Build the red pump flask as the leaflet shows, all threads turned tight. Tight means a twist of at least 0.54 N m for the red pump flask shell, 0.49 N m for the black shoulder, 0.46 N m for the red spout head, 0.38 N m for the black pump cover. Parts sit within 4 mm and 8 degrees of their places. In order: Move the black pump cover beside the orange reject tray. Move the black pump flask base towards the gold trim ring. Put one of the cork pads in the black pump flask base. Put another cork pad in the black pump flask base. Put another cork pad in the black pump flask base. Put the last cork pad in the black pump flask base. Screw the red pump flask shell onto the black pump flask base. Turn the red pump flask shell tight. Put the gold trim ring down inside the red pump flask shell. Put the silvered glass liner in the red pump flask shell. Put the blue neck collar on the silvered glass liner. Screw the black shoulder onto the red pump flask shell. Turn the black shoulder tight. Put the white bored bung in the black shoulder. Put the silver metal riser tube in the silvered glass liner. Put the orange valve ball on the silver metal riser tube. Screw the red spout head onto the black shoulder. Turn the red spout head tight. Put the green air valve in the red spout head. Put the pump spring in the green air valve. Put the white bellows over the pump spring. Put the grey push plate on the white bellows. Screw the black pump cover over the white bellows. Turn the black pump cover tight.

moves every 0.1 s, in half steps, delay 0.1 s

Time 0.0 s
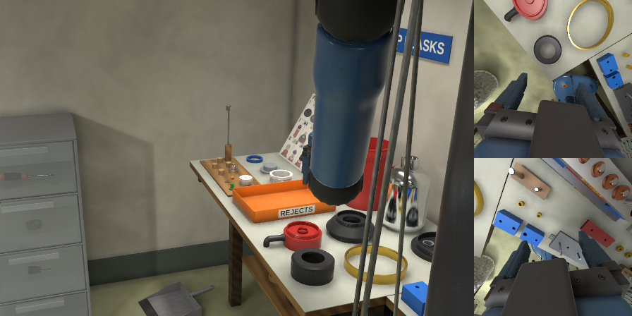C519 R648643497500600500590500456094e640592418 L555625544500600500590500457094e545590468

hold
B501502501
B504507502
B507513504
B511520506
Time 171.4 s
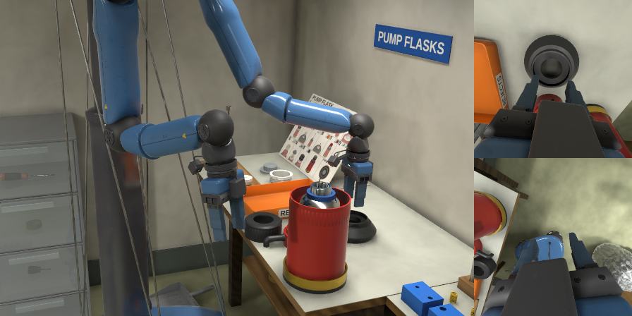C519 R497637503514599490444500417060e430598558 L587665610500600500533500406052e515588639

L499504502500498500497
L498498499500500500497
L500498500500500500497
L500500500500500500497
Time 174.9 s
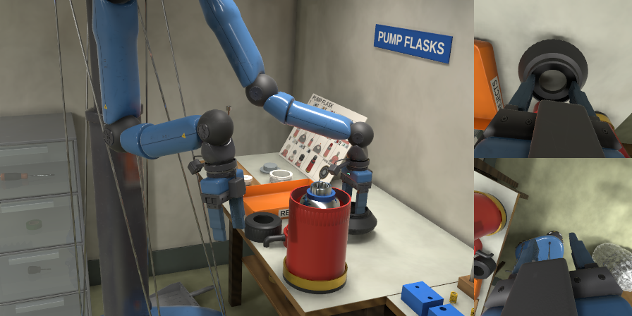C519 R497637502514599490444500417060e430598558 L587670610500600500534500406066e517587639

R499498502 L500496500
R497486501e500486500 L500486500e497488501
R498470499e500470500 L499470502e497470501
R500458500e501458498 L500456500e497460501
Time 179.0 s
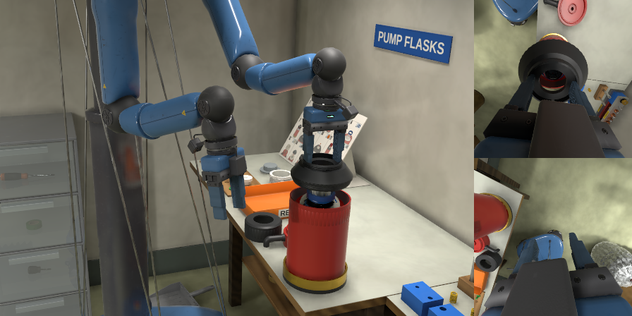C519 R497625502514599490444500417060e430586558 L552610547500600501595500530066e507568611

hold
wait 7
L500500500
L500502500
L500504500
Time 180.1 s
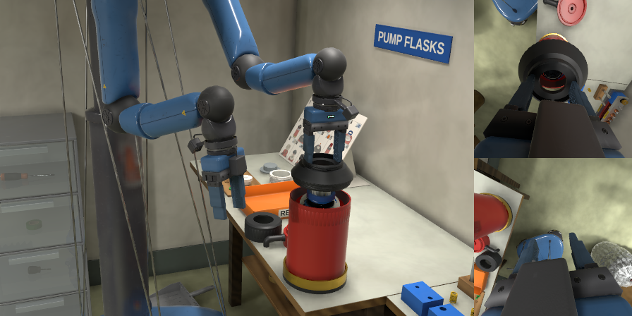C519 R497625503514599490444500417060e430586558 L552611547500600501595500530066e507568611

L500508500
L500510500
L499510502
L497508501
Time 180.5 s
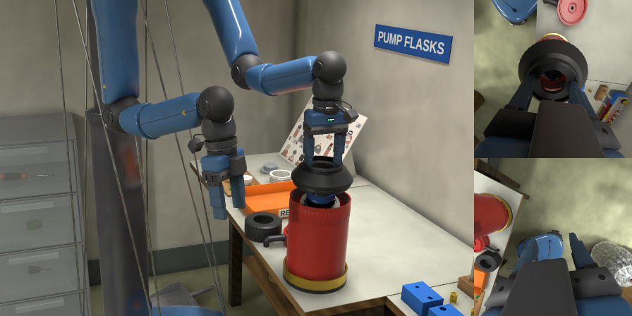C519 R497625502514599490444500417060e430586558 L552613547500600501595500530066e507568612

L498508499
L500508500
L500508500
L500510500
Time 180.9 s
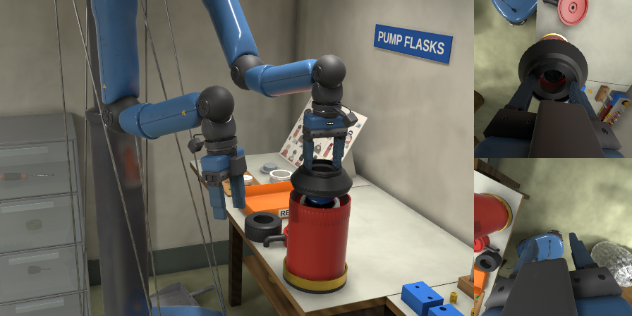C519 R497625502514599490444500417060e430586558 L552615547500600501595500530066e506569612

L500510500
L499508502
L499508502
L500508500
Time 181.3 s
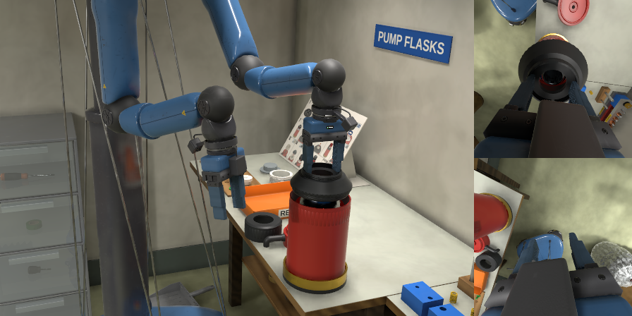C519 R497625503514599490444500417060e430586558 L552617547500600501595500530066e506569612

L500508500
L500508500
L500510500
L500510500
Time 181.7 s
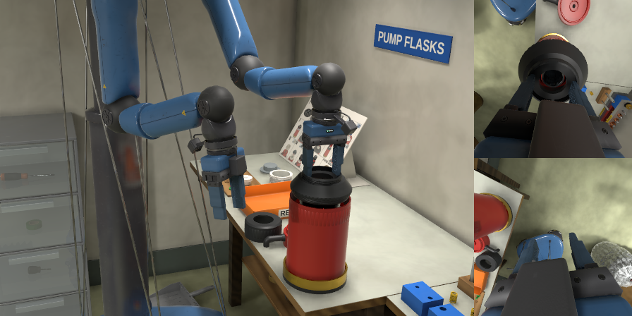C519 R497625503514599490444500417060e430586558 L552620547500600501595500530066e506569612

L500508500
L499508502
L499508502
L500510500
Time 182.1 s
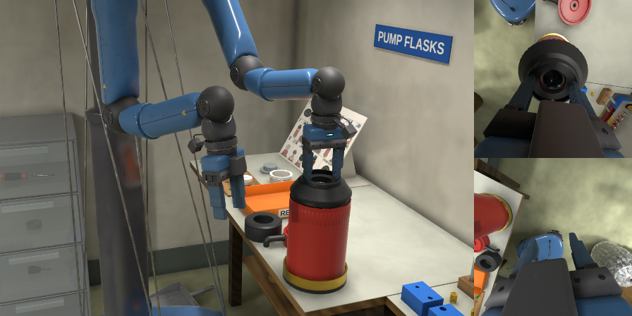C519 R497625503514599490444500417060e430586558 L552622547500600501595500530066e506569613

L500510500
hold
hold
hold
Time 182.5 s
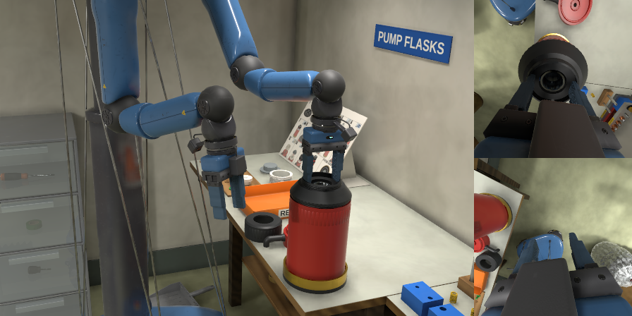C519 R497625503514599490444500417060e430586558 L552623547500600500595500530066e506569612

hold
L500502500500518500500
L500504500500552500500
L498506499500578500500
L498506499500586500500
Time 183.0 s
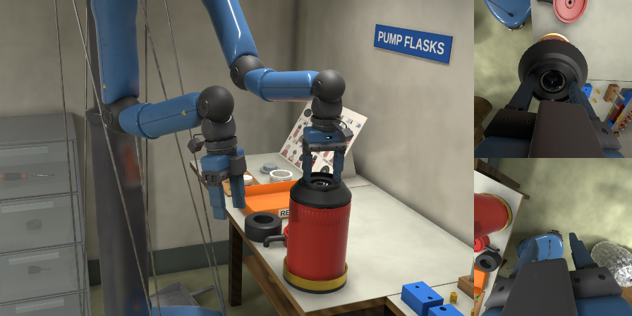C519 R497624503514599490444500417060e430586558 L552623547500600501600500497066e506569612

L498506499499586502500
L497508501499586502500
L497506501499586502500
L497506501499586502500
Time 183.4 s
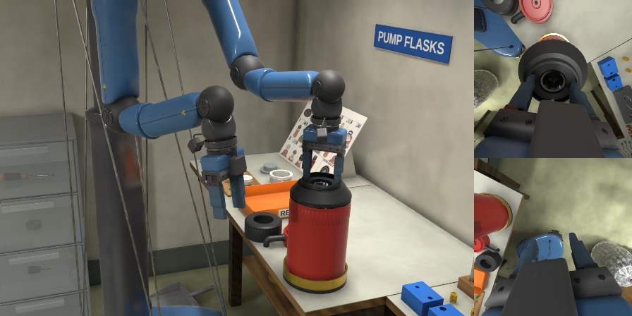C519 R497625503514599490444500417060e430586558 L552623547500600500583500445066e506569612

L497506501499586502500
L497506501499586502500
L497508501501584503500
L497506501501584503500
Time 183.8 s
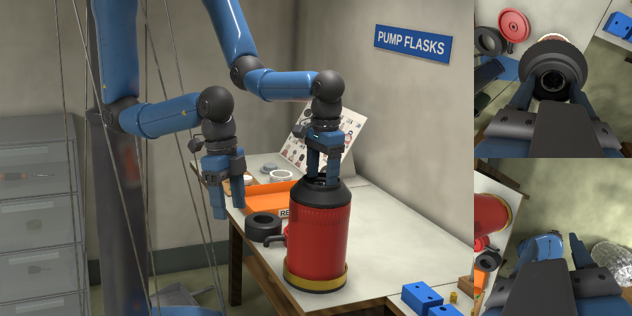C519 R497625503514599490444500417060e430586558 L552623547500600500534500406066e506569612

L497508501501586503500
L497508501501586503500
L497508501501586503500
L497508501501586503500
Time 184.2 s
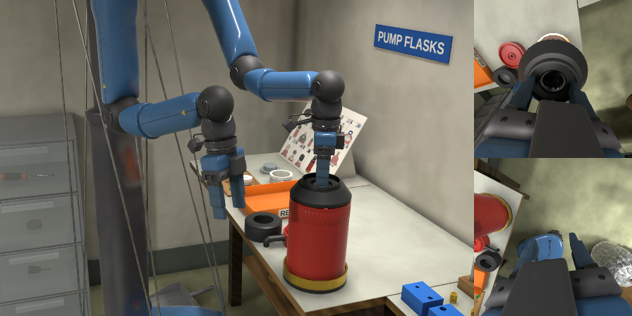C519 R497624503514599490444500417060e430586558 L552623547501600500471500404066e506569613

L497508501501586503500
L497508501502586501500
L496508502502586501500
L499508502503586502500
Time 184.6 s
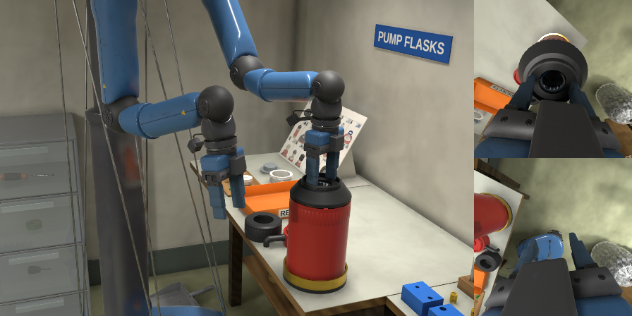C519 R497625503514599490444500417060e430586558 L552623547500600500415500447066e506569613

L499508502503586502500
L498508503502586501500
L499508502502584501500
L499508502502584501500
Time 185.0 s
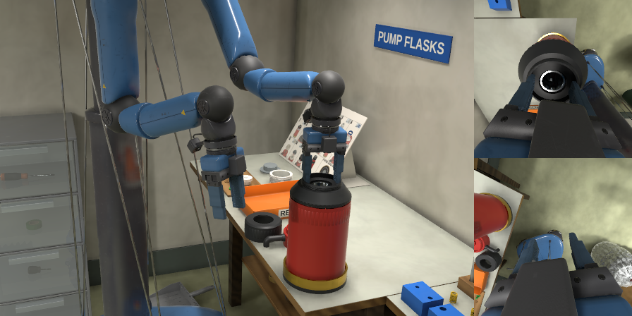C519 R497625503514599490444500417060e430586558 L552623547500600500400500500066e506569613

L498508503502586501500
L499508502502586501500
L499508502502586501500
L499508502502586501500
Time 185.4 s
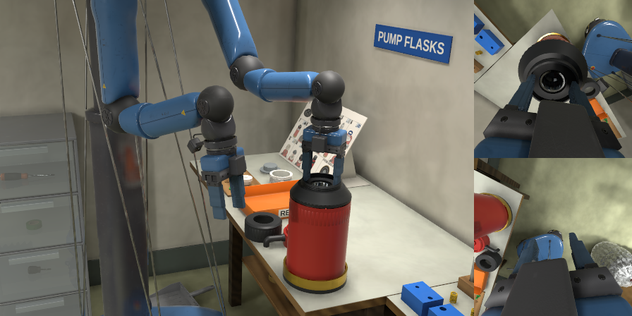C519 R497624503514599490444500417060e430586558 L552623547500600500420500560066e506569613

L499508502503586499500
L499508502503586499500
L499508502502586501500
L499508502502586501500
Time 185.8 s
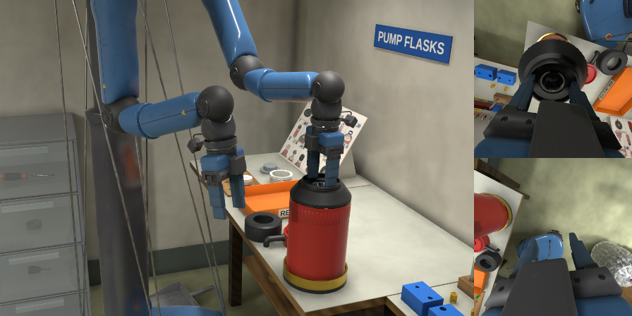C519 R497624503514599490444500417060e430586558 L552624547500600500479500598066e506569613

L499508502503586499500
L499508502502584501500
L499508502502584501500
L499508502500586500500
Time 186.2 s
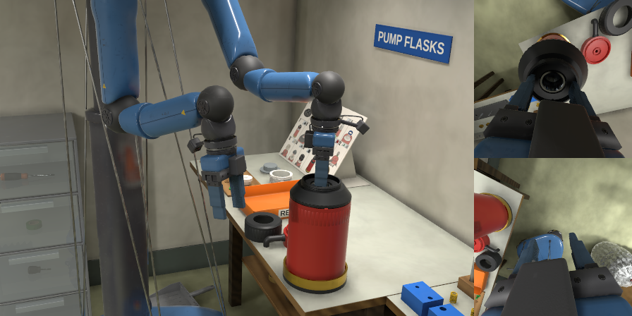C519 R497624503514599490444500417060e430586558 L552624547500600500541500591066e506569613

L499508502500568500500
L500508500500532500500
hold
L499508502500502500500
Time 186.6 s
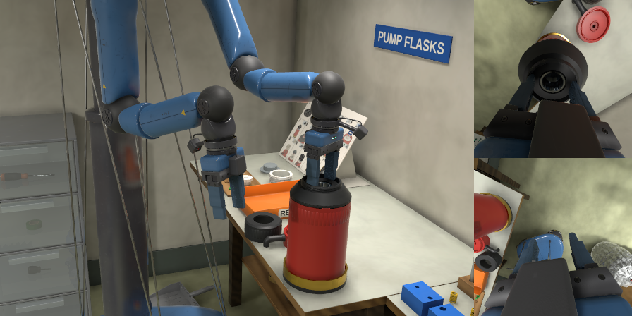C519 R497624503514599490444500417060e430586558 L552624547500600500566500575066e506569613

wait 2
L500504500
L500502500500500500492
L499500502
L499500502500500500492
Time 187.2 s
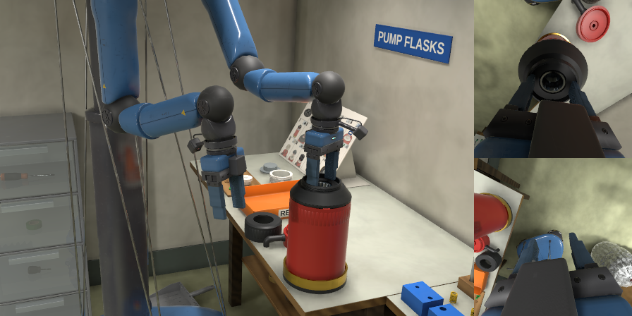C519 R497625503514599490444500417060e430586558 L552624547500600500567500575066e506569613

hold
hold
hold
L500500500500494500500
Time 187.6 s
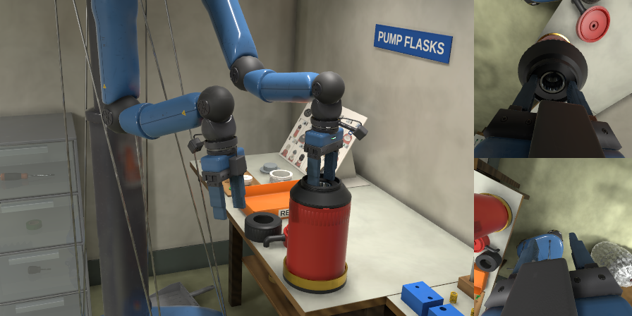C519 R497625503514599490444500417060e430586558 L552624548500600500567500575058e506569613

L501500498500462500500
L501500498500426500500
L500500500500408500500
L499498502500406500500
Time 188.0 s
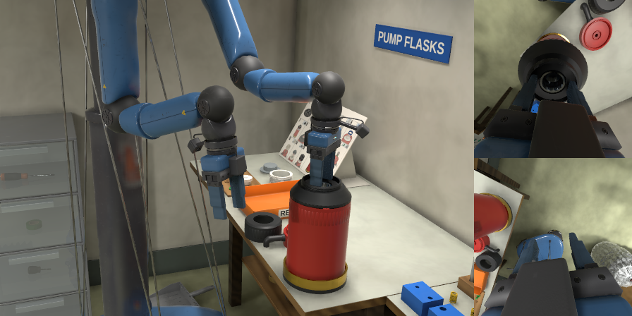C519 R497625502514599490444500417060e430586558 L552624547500600500526500597058e506569613

L497498501500406500500
L498500499502406501500
L500500500502406501500
L500500500500406500500
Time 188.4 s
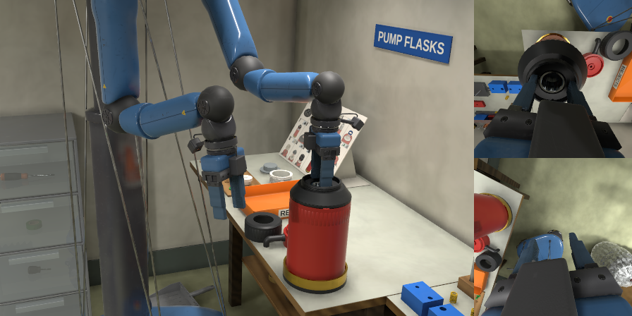C519 R497625503514599490444500417060e430586558 L552624547499600500457499590058e506569613

L500500500500406500500
L500500500500406500500
L500498500500406500500
L499498502500406500500
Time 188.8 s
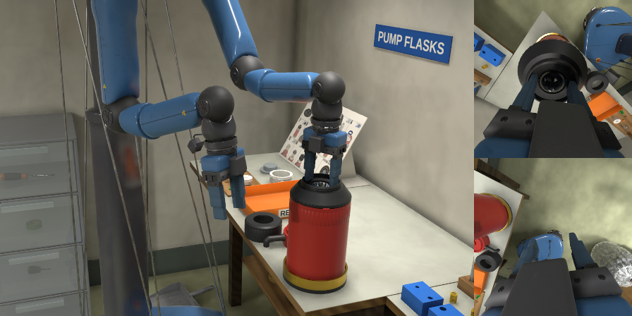C519 R497625503514599490444500417060e430586558 L552624547499600500408500540058e506569613

L500500500500406500500
L500500500500406500520
L500500500500406500500
L500500500500412500500
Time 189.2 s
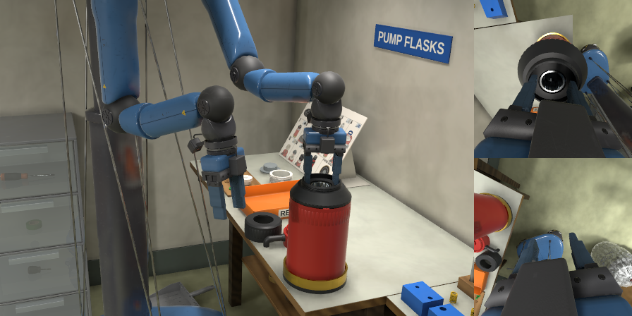C519 R497625503514599490444500417060e430586558 L552624547500600499402500478058e506569613

L500500500500446500500
hold
L498500499500498500500
hold
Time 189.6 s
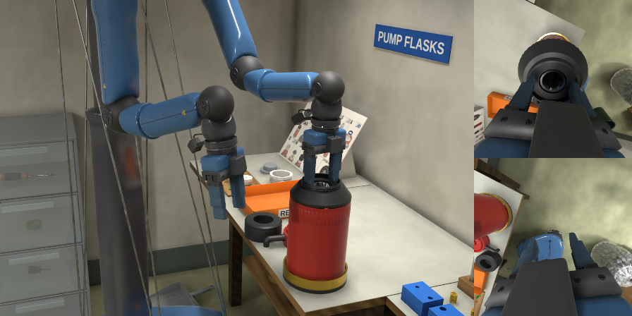C519 R497625503514599490444500417060e430586558 L552624547500600499415500448066e506569613

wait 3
L500504500
L500510500
L500514500500522500500
L500520500500556500500
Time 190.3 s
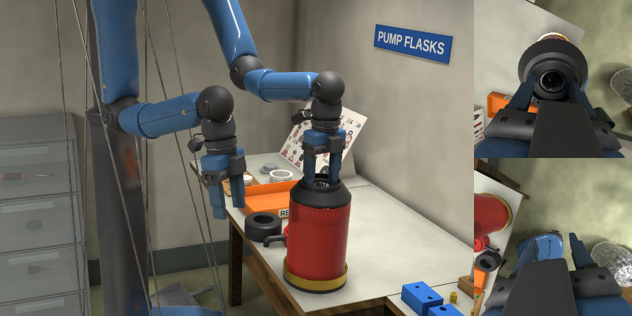C519 R497624503514598490444500417060e430586558 L552624547500600499412500453066e506569613

L500526500500578500500
L500530500500586500500
L499532502500586500500
L499532502500586500500
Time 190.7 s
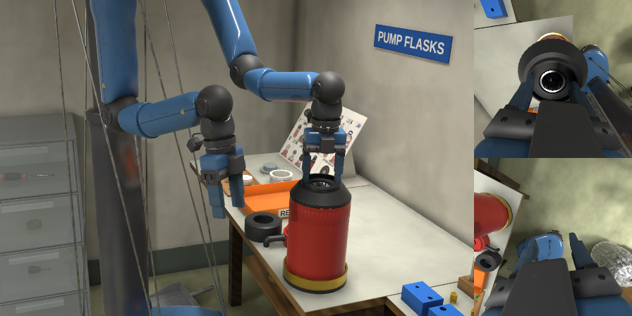C519 R497624503514598490444500417060e430586559 L552624547500600499401500512066e507569612

L497532501500588500500
L497532501500582500500
L497532501500566500500
L497532501500550500500
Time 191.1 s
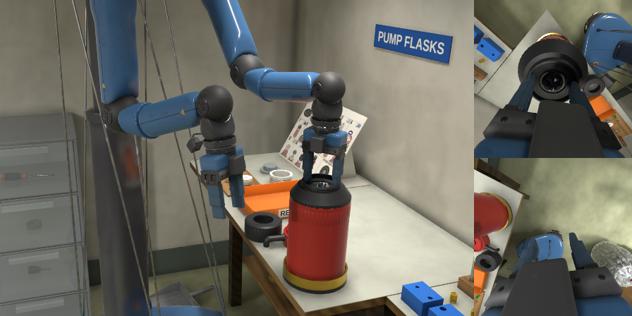C519 R497624503514598490444500417060e430586558 L552624547499600500423500564066e507569612

L497532501500542500500
L497532501500540500500
L497534501500540500500
L497534501500538500500
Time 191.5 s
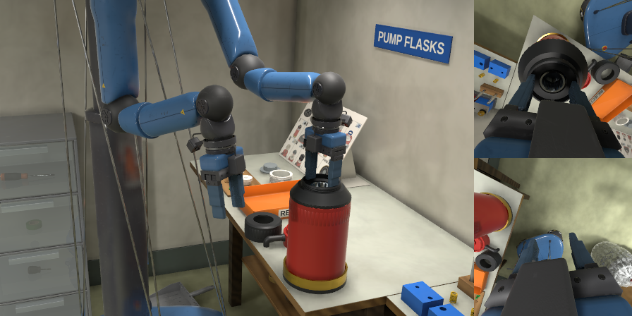C519 R497624503514598490444500417060e430586558 L552624547499600500446500584066e507568612

L497534501500532500500
L497532501500528500500
L497534501500526500500
L497534501500524500500
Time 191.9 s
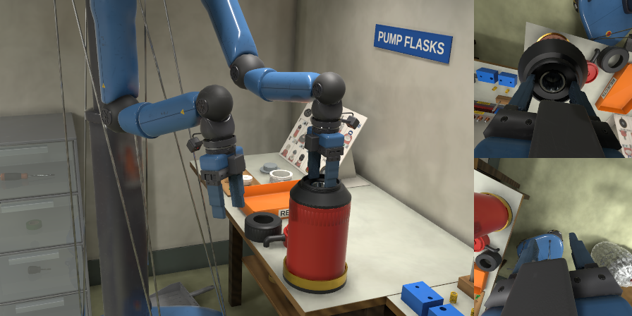C519 R497624503514598490444500417060e430586558 L552624547500600500465500594066e507568612

L497534501500524500500
L497534501500524500500
L497536501500524500500
L497534501500526500500
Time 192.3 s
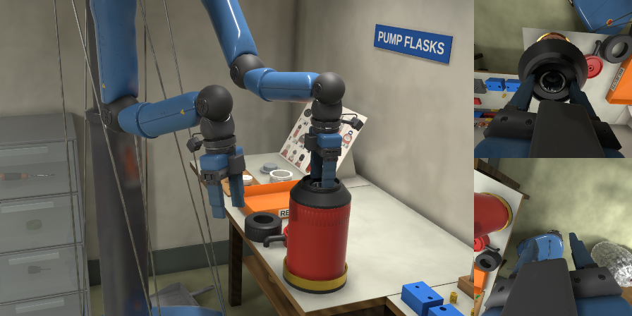C519 R497624503514598490444500417060e430586558 L552624547500600500481500598066e507568612

L497534501500526500500
L497534501500526500500
L497536501499526502500
L497534501499526502500
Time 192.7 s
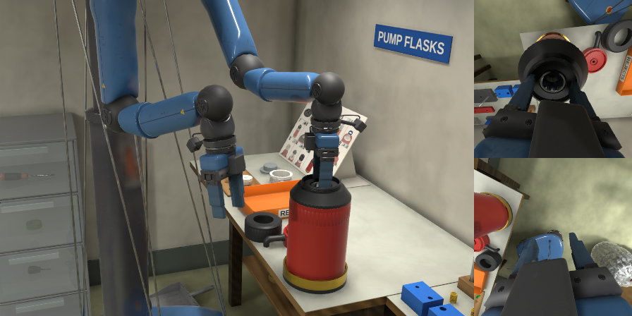C519 R497624503514598490444500417060e430586558 L552624547500600500498500600066e507568612

L497534501500528500500
L499534502499526502500
L498534503501522503500
L497534501501516503500
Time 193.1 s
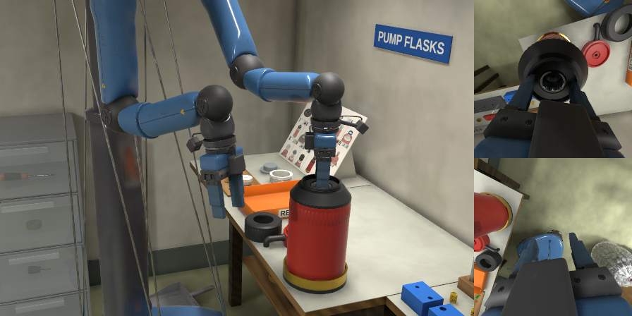C519 R497624503514598490444500417060e430586558 L552624547501600500513500599066e506569612

L496534502501514503500
L496534502501514503500
L496534502501516503500
L496534502501516503500
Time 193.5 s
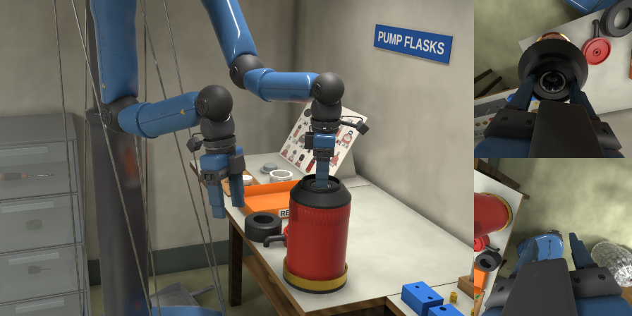C519 R497624503514598490444500417060e430586558 L552624547501600500517500598066e506569612

L498534503501514503500
L498534503501514503500
L496534502501516503500
L497534501501516503500
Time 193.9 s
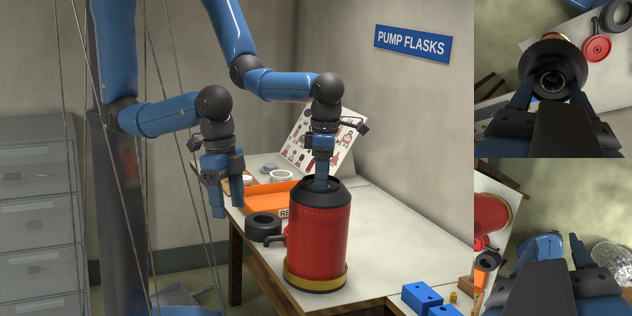C519 R497624503514598490444500417060e430586558 L552624547501600500524500597066e506569612

L498534503501516503500
L498532503501514503500
hold
hold
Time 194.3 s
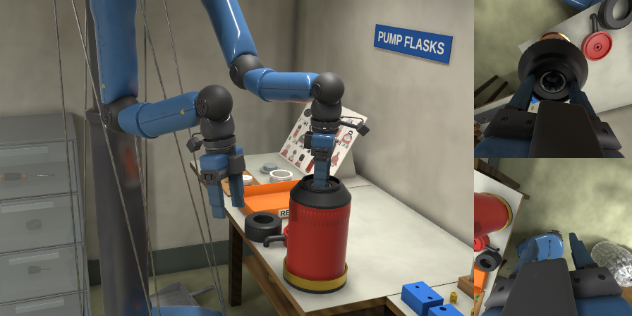C519 R497624503514598490444500417060e430586558 L552624547501600500527500596066e506569612

hold
hold
hold
hold
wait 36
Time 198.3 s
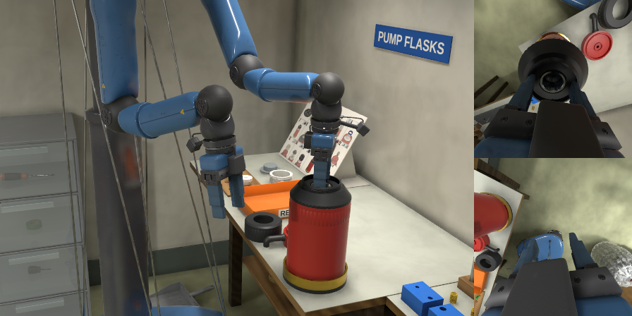C519 R497624503514598490444500417060e430586558 L552624547501600500528500596066e506569612

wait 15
L498532503502506501490
hold
hold
hold
hold
